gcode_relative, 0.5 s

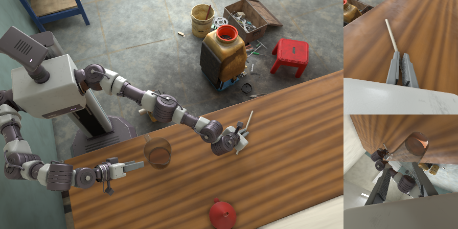R 519 284 172, -10 82 -57, -43 -55 -72, 54. L 489 815 9, -27 77 -57, 94 34 1, 9. Camera 824 357 1182, -42 11 -90, 32 95 -3

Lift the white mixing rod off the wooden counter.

T1 G91 G1 X0.3 Y0.1 Z-0.2
T2 G91 G1 X2.1 Y-6.7 Z29.7 A0.1 B0.1 C0.2 S0.3
